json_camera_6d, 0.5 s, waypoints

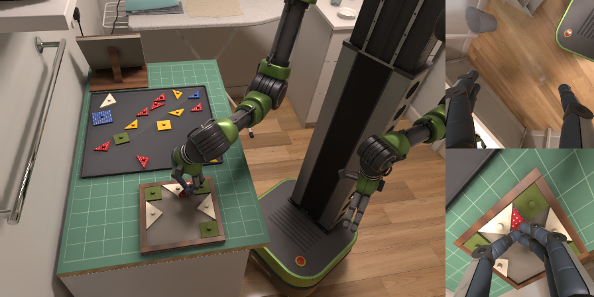R -105 115 999, -5 68 73, 92 32 -24, 0, tips 0 -6 145, 12 7 147, -12 3 146. L 400 201 1002, -16 92 37, 53 -23 82, 126, tips 0 75 145, 12 -74 147, -12 -74 147. Base. Camera 870, 5 -68 -73
{"right": {"position": [-0.105, 0.115, 0.999], "rotation": [0.392, -0.660, 0.641, 0.919, 0.316, -0.236], "gripper": 0.000, "thumb": [0.000, -0.006, 0.145], "index": [0.012, 0.007, 0.147], "middle": [-0.012, 0.003, 0.146]}, "left": {"position": [0.400, 0.201, 1.002], "rotation": [-0.833, -0.328, 0.446, 0.529, -0.231, 0.817], "gripper": 0.126, "thumb": [0.000, 0.075, 0.145], "index": [0.012, -0.074, 0.147], "middle": [-0.012, -0.074, 0.147]}, "base": [0.000, 0.000, 0.000]}

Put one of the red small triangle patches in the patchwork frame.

{"right": {"position": [-0.103, 0.121, 1.014], "rotation": [0.391, -0.660, 0.641, 0.919, 0.315, -0.236], "gripper": 0.000, "thumb": [0.000, -0.003, 0.144], "index": [0.012, 0.003, 0.145], "middle": [-0.012, 0.002, 0.145]}, "left": {"position": [0.400, 0.201, 1.002], "rotation": [-0.832, -0.327, 0.447, 0.529, -0.231, 0.816], "gripper": 0.126, "thumb": [0.000, 0.075, 0.145], "index": [0.012, -0.074, 0.147], "middle": [-0.012, -0.074, 0.147]}, "base": [0.000, 0.000, 0.000]}
